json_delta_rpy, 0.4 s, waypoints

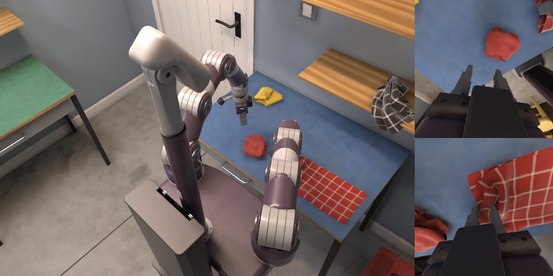R 523 76 788, 3 -5 -100, 0 -100 5, 27. L 504 323 921, 4 -6 -100, -71 -70 1, 50. Base. Camera -296 -404 2066, 40 51 -76, 71 -70 -9

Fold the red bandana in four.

{"right": {"position": {"x": 0.7, "y": 39.7, "z": -6.7}}, "base": {"forward": 0.1, "left": 0.0, "turn_left": 0.0}}
